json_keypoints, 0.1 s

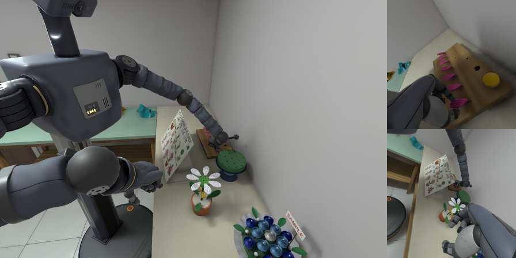R 440 -180 404, 0 0 -100, 0 100 0, 17, tips 15 24 124, 16 69 125, 6 43 74, -10 40 66, -21 39 60. L 481 522 56, -1 8 -100, 56 -82 -7, 5, tips 15 -32 124, 16 -61 125, 6 -44 71, -10 -41 63, -21 -39 57. Base. Camera 664 -407 802, -30 79 -53, 92 38 5
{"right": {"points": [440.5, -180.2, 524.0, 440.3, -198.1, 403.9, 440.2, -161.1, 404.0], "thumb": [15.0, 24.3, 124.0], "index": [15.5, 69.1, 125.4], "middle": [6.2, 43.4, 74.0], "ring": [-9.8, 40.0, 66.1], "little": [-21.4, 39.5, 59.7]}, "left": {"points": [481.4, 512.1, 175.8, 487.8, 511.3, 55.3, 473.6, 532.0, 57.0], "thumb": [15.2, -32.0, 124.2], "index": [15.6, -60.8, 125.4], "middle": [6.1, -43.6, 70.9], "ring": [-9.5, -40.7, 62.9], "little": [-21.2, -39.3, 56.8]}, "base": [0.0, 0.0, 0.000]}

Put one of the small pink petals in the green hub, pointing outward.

{"right": {"points": [440.4, -180.1, 523.9, 440.3, -198.1, 403.8, 440.2, -160.9, 404.0], "thumb": [15.1, 24.1, 124.1], "index": [15.4, 68.8, 125.3], "middle": [5.8, 43.9, 73.5], "ring": [-9.8, 40.0, 65.9], "little": [-20.9, 39.4, 59.5]}, "left": {"points": [481.5, 512.2, 186.6, 486.5, 513.4, 66.3, 475.2, 529.9, 67.7], "thumb": [15.1, -35.7, 123.3], "index": [16.3, -58.7, 125.2], "middle": [6.1, -43.5, 70.7], "ring": [-9.6, -40.8, 63.6], "little": [-20.6, -39.3, 57.6]}}
